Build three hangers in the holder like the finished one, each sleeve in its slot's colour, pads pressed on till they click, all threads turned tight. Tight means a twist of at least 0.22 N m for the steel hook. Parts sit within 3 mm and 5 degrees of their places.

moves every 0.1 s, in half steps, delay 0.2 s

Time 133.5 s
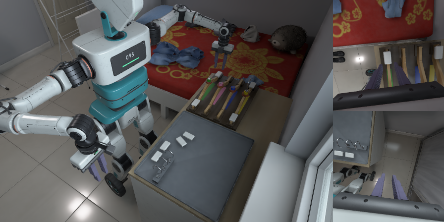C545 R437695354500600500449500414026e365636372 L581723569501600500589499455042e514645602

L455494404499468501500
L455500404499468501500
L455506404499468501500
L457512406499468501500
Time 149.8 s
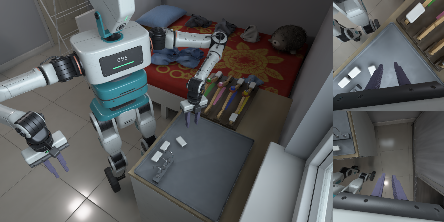C545 R399695357500600500428500431026e334636393 L526737449500600500590500544042e562651512

L453530445497486500500
L468526464497490500500
L483514483
hold
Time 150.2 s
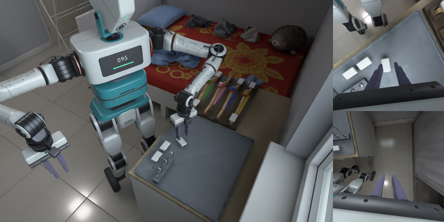C545 R399695357500600500428500431026e334636393 L515744437500600501584500555042e558656495

hold
hold
L500500500
L500502500
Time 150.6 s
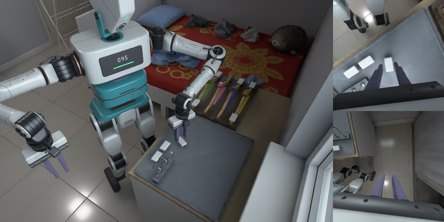C545 R399695357500600500428500431026e334636394 L515744436500600500584500555042e557656494

L501514499
L503526497
L501530499
L500526500
L500518500
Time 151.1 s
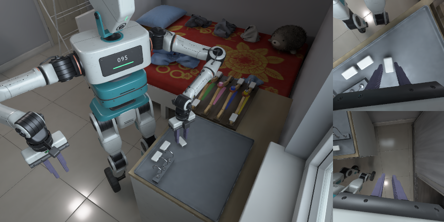C545 R399695357500600500428500431026e334636394 L515747436500600500584500555042e557658494

hold
hold
L500500500500498500460
L500500500500498500460
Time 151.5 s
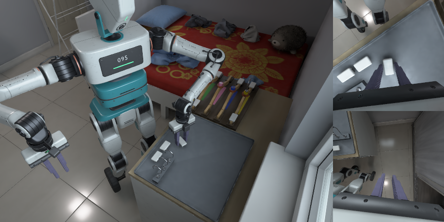C545 R399695357500600500428500431026e334636394 L515751436500600500584500555042e556660494

L500500500500500500460
L500500500500500500467
hold
hold
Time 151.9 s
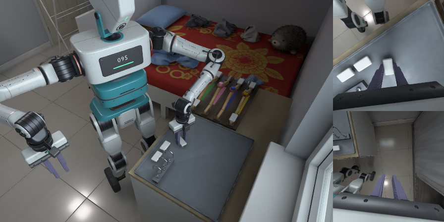C545 R399695357500600500428500431026e334636394 L515751436500600500583500556033e557660494

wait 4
L510488516500504500500
L522474532500508500500
L540464550500514500500
L552462566501518501500
L561462572501520501500
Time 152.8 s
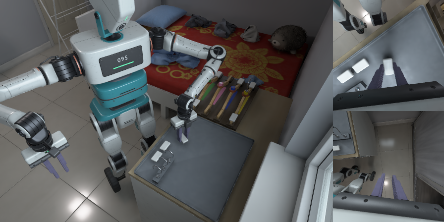C545 R399695357500600500428500431026e334636394 L520746443500600500587500550033e560656502

L562464573501520499500e512466602
L564466572501520499500e504466602
L565468573503520500500
L566468572503520500500
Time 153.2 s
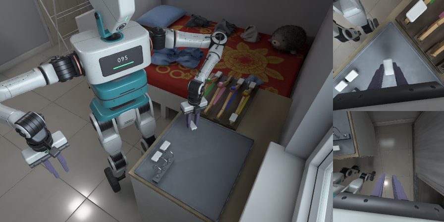C545 R399695357500600500428500431026e334636394 L534738459500600499593500536033e562649526

L568470574501520499500
L566472575500522500500
L564472575500522500500
L565472576501520499500
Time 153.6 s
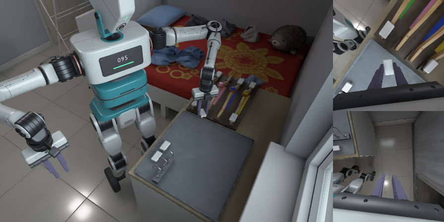C545 R399695357500600500428500431026e334636394 L548731476499600500598501521033e557646548

L562474579501520499500
L561476580501522499500
L559478582501522499500e452502560
L556480585501522499500e452508554
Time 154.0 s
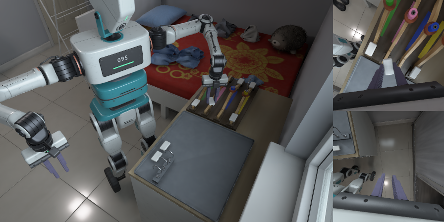C545 R399695357500600500428500431026e334636394 L562725493499600500600501505033e547645566

L553482585501522499500
L553484587501522499500
L550486590501522499500
L548486590501522499500
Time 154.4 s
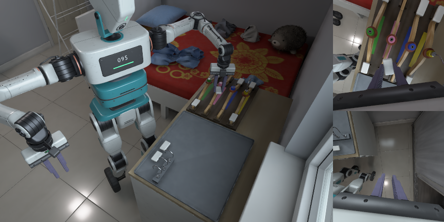C545 R399695357500600500428500431026e334636394 L574721512500600500599500488033e536646577

L548490590501522499500e468502525
L546494591501522499500e470508521
L546496591500522500500e477504516
L548504593501522499500e483502511
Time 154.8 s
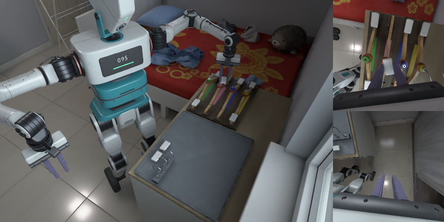C545 R399695357500600500428500431026e334636394 L583719530500600500597500474033e530646582

L545512593501522499500
L546520589501522499500
L545532584501520499500
L542550570501518499500
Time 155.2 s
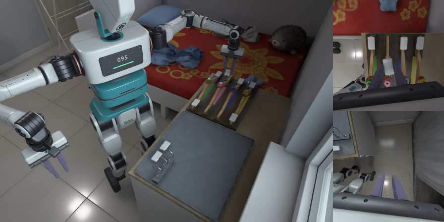C545 R399695357500600500428500431026e334636394 L594721554499600499590500457033e527647584

L536566554501514499500
L523564533501510499500
L511552514
L504530504
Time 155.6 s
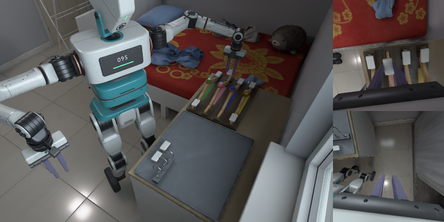C545 R399695357500600500428500431026e334636394 L601732566499600500585501448033e530647582

hold
hold
hold
L499510499e496508501
L500520497
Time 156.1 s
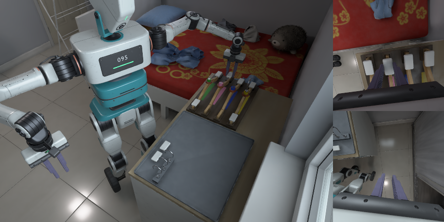C545 R399695357500600500428500431026e334636394 L602738567500600500585500447033e532648580

L500522497
L500518497
L500514500
L500512500
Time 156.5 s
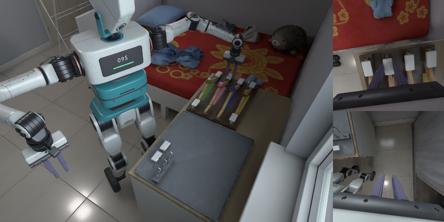C545 R399695357500600500428500431026e334636394 L602741566500600500585500447033e533649580

hold
L500506500
hold
hold
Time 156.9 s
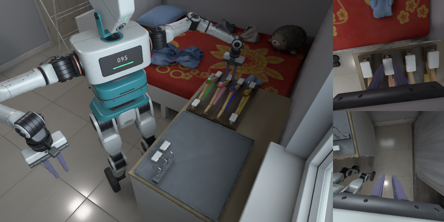C545 R399695357500600500428500431026e334636394 L602743566500600500585500447033e533649579

L500512500
L500520500
L500526500
L500532500500500500500
L500536500
L499538499
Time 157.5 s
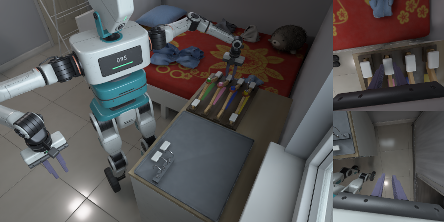C545 R399695357501600500428500431026e334636393 L602743566500600500585500447033e534649579

hold
hold
L499528499
L499518499
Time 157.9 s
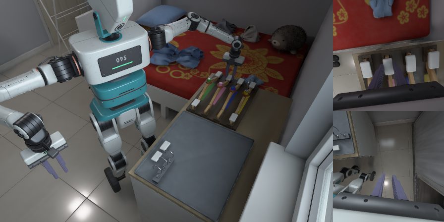C545 R398695357501600500428501431026e334636394 L602743567500600500585500447033e534649579

L499510499
L499504499
hold
hold
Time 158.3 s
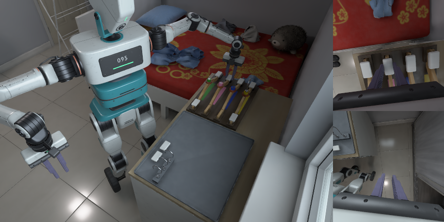C545 R399695357500600500428500431026e334636394 L602743567500600500585500447033e533649579

hold
L500502497500500500510
L500500497500500500509
hold
L500500500
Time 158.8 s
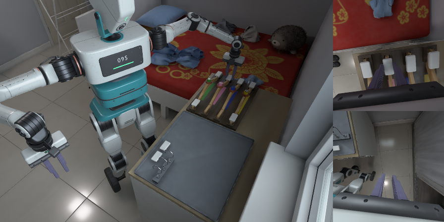C545 R399695357500600500428500431026e334636393 L602743567500600500585500447033e533649580

hold
hold
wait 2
L500478500
L497450497
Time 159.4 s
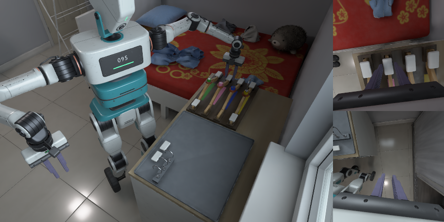C545 R399695357500600500428500431026e334636393 L602743566500600500585500447042e533649580

L489428488
L482418476e476494518
L471426456
L460442433
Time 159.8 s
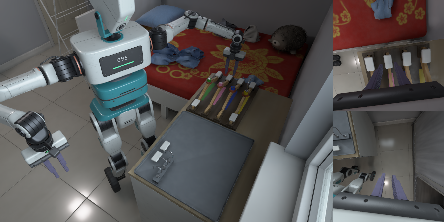C545 R399695357500600500428500431026e334636394 L601731565500600500585500447042e530647582

L456462417
L458478407
L461490402e519500488
L464496402e523508484
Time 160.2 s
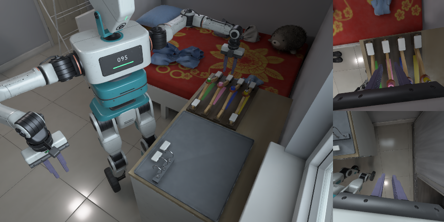C545 R399695357500600500428500431026e334636394 L591719546501600501585500447042e527645584

L465500400
L465504400
L461510402
L461510402
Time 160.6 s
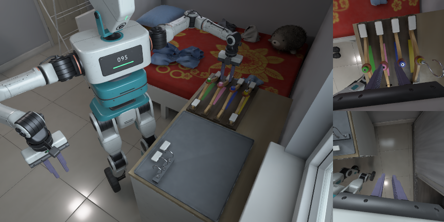C545 R399695357500600500428500431026e334635393 L584719527501600501585500447042e531646581

L460510403
L457512406
L451514408
L445516411
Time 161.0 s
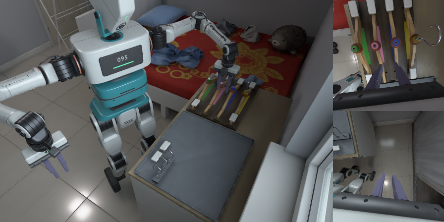C545 R399695357500600500428500431026e334636394 L574721503500600501585500447042e544645570

L441518415
L438518418
L434518422
L429518426
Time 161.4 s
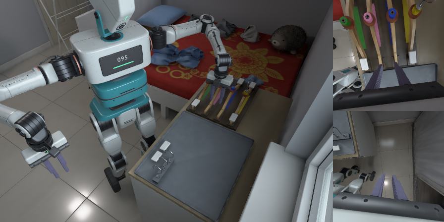C545 R399695357500600500428500431026e334636394 L561725483500600501585500447042e553645556

L425520431
Re499500501 L422520433e526504420
L419520436499500501500e522504416
L416520439e516506410
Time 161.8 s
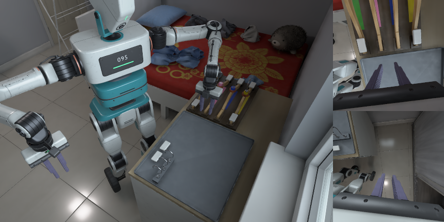C545 R399695357500600500428500431026e334635394 L545730467501600501585500447042e560646539

L415522443
L415522446
L415522446
L413522444
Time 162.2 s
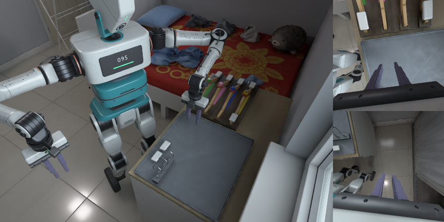C545 R399695357500600500428500431026e334636394 L529734456500600501585500447042e562648522

L415522443
L416524442e470522399
L419524439e462520403
L425524439e457522411
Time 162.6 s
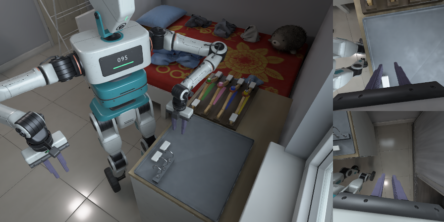C545 R399695357500600500428500431026e334636394 L507740441500600501585500447042e557654494

L440520446
L460514458
L481508477
hold
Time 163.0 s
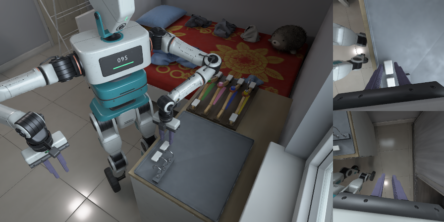C545 R399695357500600500428500431026e334636394 L494744430500600501585500447042e549659477

L500500500
hold
L500502500
L500514500
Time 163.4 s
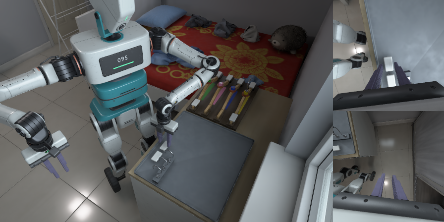C545 R399695357500600500428500431026e334636394 L493744429500600500585500447042e548659477

L503526500
L501530501
L500526500
L500516500
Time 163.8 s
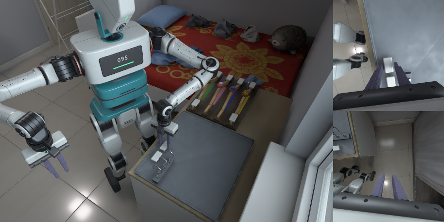C545 R399695357500600500428500431026e334636394 L493749429500600501585500447042e547662477

L500506500
L500502500
L500500500500500500460
L500500500500500500460
